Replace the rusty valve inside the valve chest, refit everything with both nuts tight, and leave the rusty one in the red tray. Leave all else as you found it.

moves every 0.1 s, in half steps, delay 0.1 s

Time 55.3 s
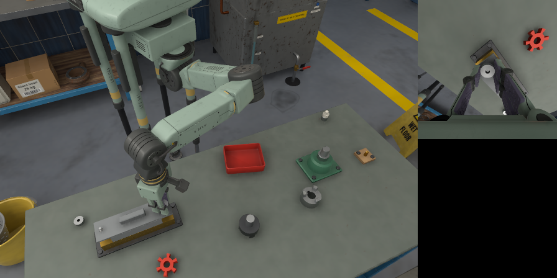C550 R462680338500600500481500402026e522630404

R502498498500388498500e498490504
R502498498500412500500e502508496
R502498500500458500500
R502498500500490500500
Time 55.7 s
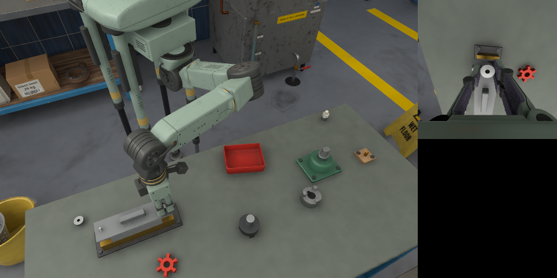C550 R462680338500600500548500412026e521628405

hold
hold
R502498500500500500510
hold
hold
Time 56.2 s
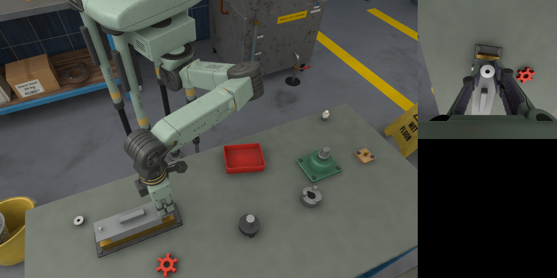C550 R462680338500600500549501413026e521628405

hold
hold
hold
R500502500500526500500
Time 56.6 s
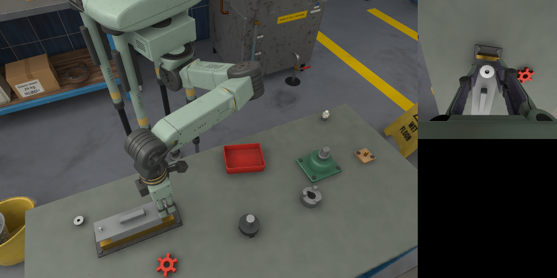C550 R462679338500600500549500413036e521628405

R500500500500570500500
R500500500500600500500
R500500500500610500500
R498500500500610500500e503532488
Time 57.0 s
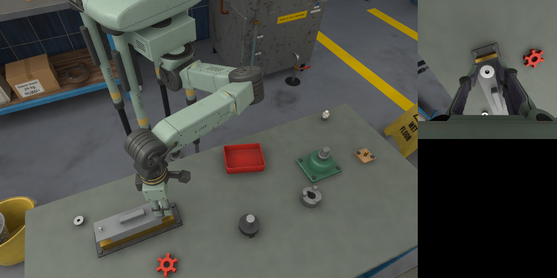C550 R462679338500600500497500400036e522631404

R500500500500610500500
R500502500500610500500
R500500500500610500500
R500500500500610500500
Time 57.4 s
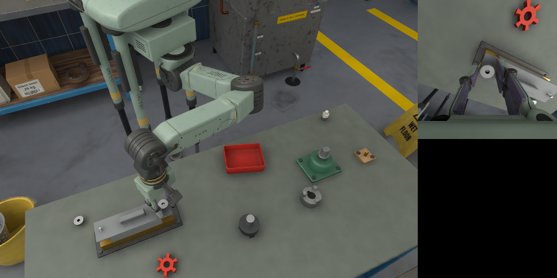C550 R462679338500600500425500434036e523638401

R500500500500610500500e500498500
R500500500500610500500
R500500500500612500500e500498500
R500502500500610500500e500492504
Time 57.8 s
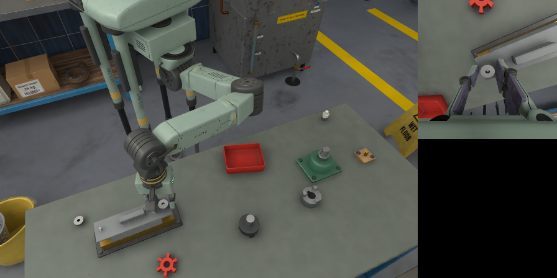C550 R462679338500600500401500511036e523639401

R502500500500610500500
R500498500500610502500e500504498
R498500498500610502500e500494502
R500500500500610500500
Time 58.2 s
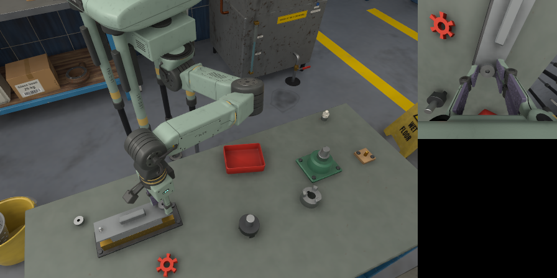C550 R462679337500600500441500581036e523639401

R500500500500610500500
R500500500500610500500e500498502
R500500500500612500500
R500500500500610500500e500504498
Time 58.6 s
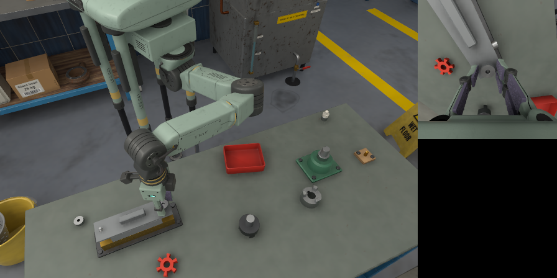C550 R462680337500600500519500598036e523639401

R500502500500612500500e500490504
R502500500500608500500
R500498500500608500500
R498500500500612500500e500496502
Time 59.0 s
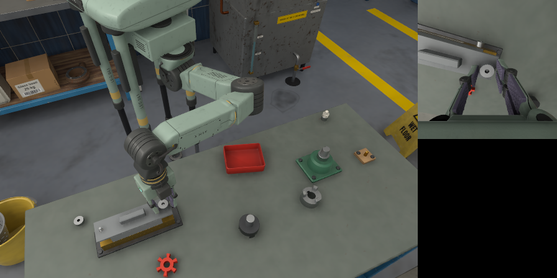C550 R462679338500600500585500553036e523639401

R500502500500612500500
R502498500500610500500
R500500500500608500500
R500502500500588500486
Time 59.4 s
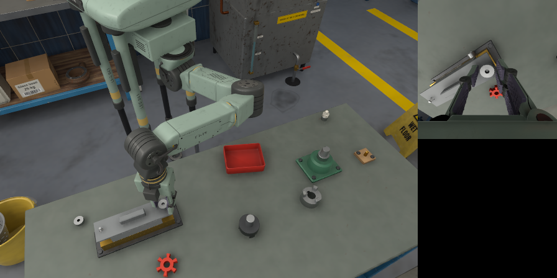C550 R462679337500600500596500472036e523641400

R500500500500542500500
hold
hold
hold
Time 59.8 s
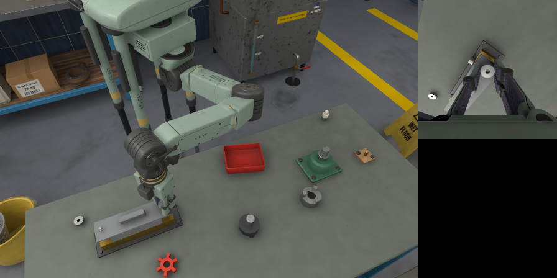C550 R462679338500600500584500445027e523643399

hold
R500500500500474500495
R500500500500430500500
R502500500500400500500e498472508
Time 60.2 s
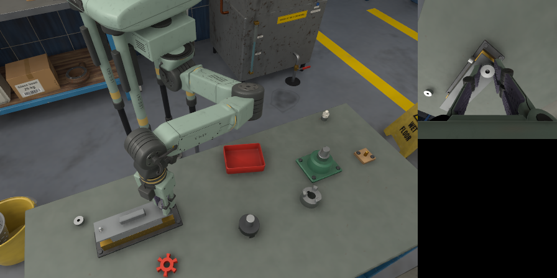C550 R462679338500600500591500458026e523643400

R502500500500392500500
R502500500500388500500
R500500500500388500500
R500500500500390500500
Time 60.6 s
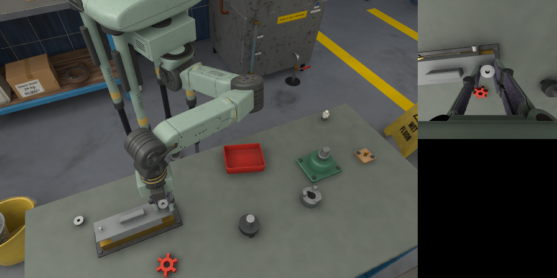C550 R462679338500600500593500537026e523637402

R500500500500390500500
R500500500500388500500
R500500500500390500500
R500500500500390500500e498492502
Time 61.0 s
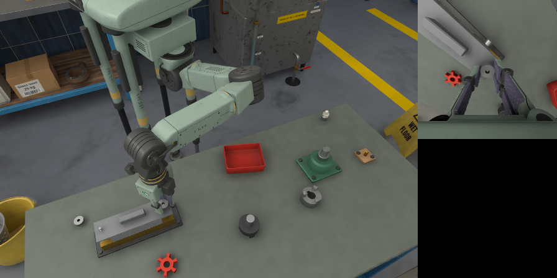C550 R462679338500600500535500594026e522631404

R500500500500390500500
R500500500500392500500e500504498
R500500500500388500500e500504498
R500500500500390500500e500502500
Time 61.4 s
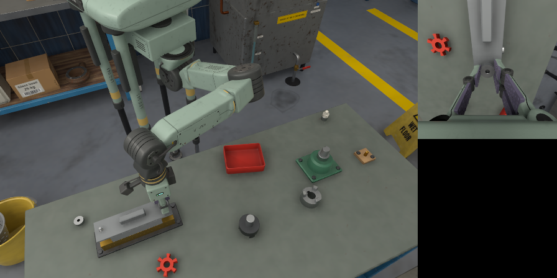C550 R462679338500600500454500589026e522630404

R500500500500392500500e500502498
R500500500500390500500
R500500500500388500500e500504498
R500500500500392500500
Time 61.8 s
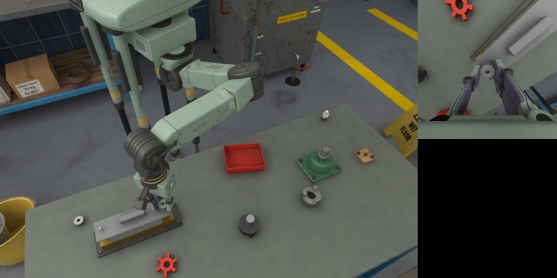C550 R462679338500600500404500527026e522629404

R500500498500390500500e502506498
R500500498500390500500e502506498
R500500498500388500500
R500500498500388500500e500500500
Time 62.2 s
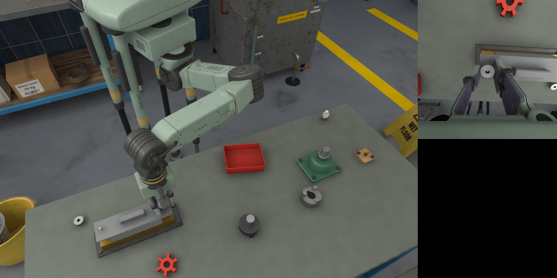C550 R462679338500600501414500448026e522630404

R500500498498388498500
R500500498500388498500e500504498
R500500498500390500500e502506498
R500500498500390500500
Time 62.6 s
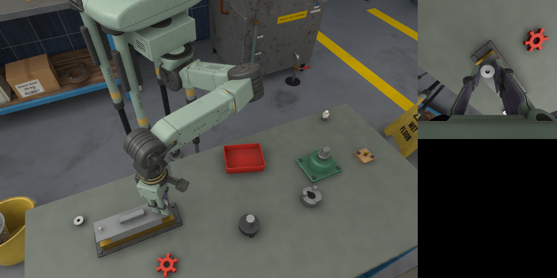C550 R462679338500600500481500402026e522630404

R500500498500390500500
R500500498500416500500
R502500498500458498500
hold
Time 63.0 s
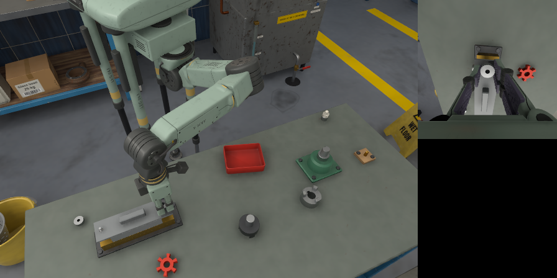C550 R462679338500600500547500412026e521625406

hold
R500500498500500500510
hold
hold
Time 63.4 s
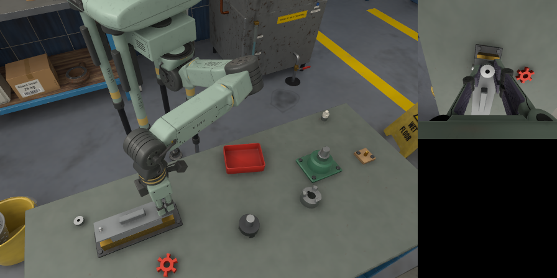C550 R462679338500600501550500413028e520625406

hold
R500500502500510500500e504510498
R500500502500550500500
R500500500500594500500
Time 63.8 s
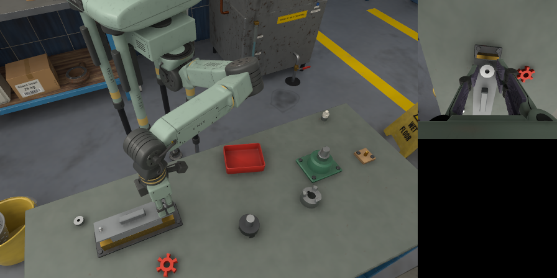C550 R462679338500600500543500410036e520626406

R500500500500616500500
R500500500500618500500
R500502500500616500500
R500500500500618500500
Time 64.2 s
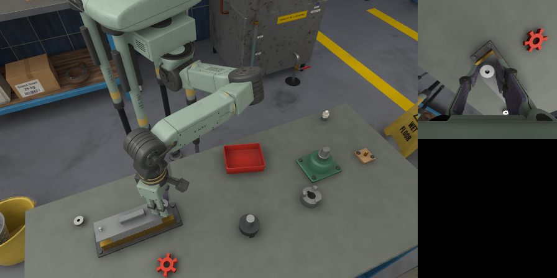C550 R462679338500600500461500408036e522632403

R500500500500620500500e503532488
R500500500500620500500
R500500500500618500500
R500500500500618500500e500500500
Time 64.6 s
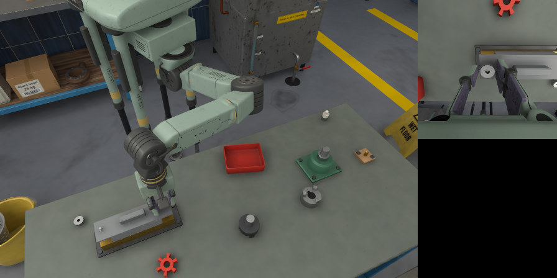C550 R462679338500600500404500472036e523638401

R500500500500620500500
R500500500500620500500e500502498
R500502500500616500500e498494500
R500500500500620500500
